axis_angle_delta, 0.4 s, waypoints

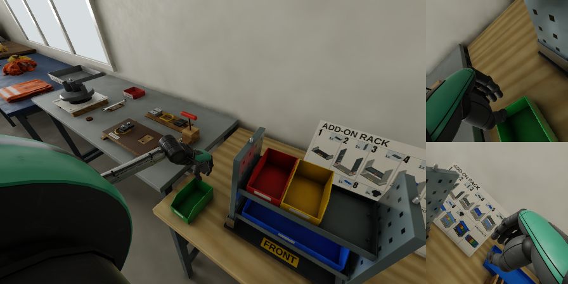R 427 -340 316, 37 12 -92, 88 28 39, 22, tips 15 28 125, 21 65 126, 4 65 125, -13 65 121, -27 67 109. L 431 353 102, -1 1 -100, -100 5 1, 21, tips 15 -28 124, 21 -65 125, 4 -64 125, -12 -65 122, -27 -67 109. Base. Head 36 38. Camera 82 50 635, 63 46 -63, 58 -81 -2

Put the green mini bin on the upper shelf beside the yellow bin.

right position: 0.0 0.0 0.0; thumb: 0.0 0.0 0.0; index: 0.0 0.0 0.0; middle: 0.0 -0.1 0.0; little: 0.0 0.1 0.0
left position: -0.1 -0.1 -6.1; rotation: -0.55 -0.44 0.71 1.1; gripper: 2.1; thumb: 0.0 0.0 0.0; middle: 0.0 0.0 0.0; ring: 0.0 0.1 0.0; little: 0.0 0.0 0.0
base: 0.0 0.0 0.0
